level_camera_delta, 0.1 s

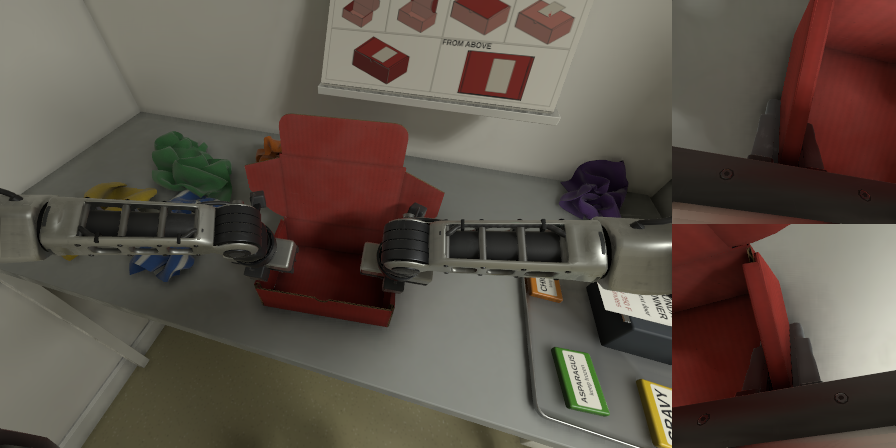R 105 498 310, 6 93 37, 98 1 -20, 12. L -118 499 332, 7 93 35, 98 0 -19, 9. Base. Head 9 49. Camera 1359, 0 75 66, 100 0 0

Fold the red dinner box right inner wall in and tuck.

R502508500499498499491 L500513499502502500496 B500500500 E500500
